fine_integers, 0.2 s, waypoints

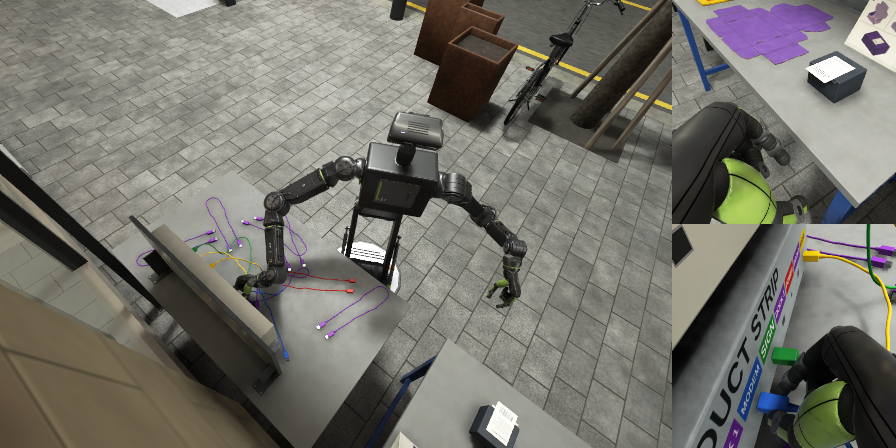R 527 -561 55, 58 -33 -75, -56 -82 -8, 2, tips 12 34 123, 16 58 125, 7 45 62, -10 43 56, -22 42 51. L 393 456 179, 40 -45 -80, -74 -67 1, 18, tips 15 -24 124, 15 -70 125, 6 -44 74, -9 -40 66, -21 -39 59. Base. Camera 947 -177 1310, -57 -3 -82, -16 98 8
52687,-56089,5502,26754,-8708,10439,235,1222,3433,12344,1605,5839,12506,662,4496,6218,-1042,4317,5553,-2198,4205,5082,39300,45644,17888,25217,-11162,8293,1814,1491,-2376,12430,1518,-7019,12525,643,-4361,7403,-948,-4009,6557,-2098,-3891,5922,0,0,0

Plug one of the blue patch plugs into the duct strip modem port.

53003,-56314,5484,26751,-8688,10522,0,1854,5967,11259,2063,3313,11312,658,4504,6220,-1064,4351,5529,-2130,4129,5172,39372,45593,17884,25236,-11170,8262,1821,1537,-2433,12430,1513,-7054,12534,642,-4388,7366,-958,-4036,6489,-2129,-3964,5860,4,-17,2
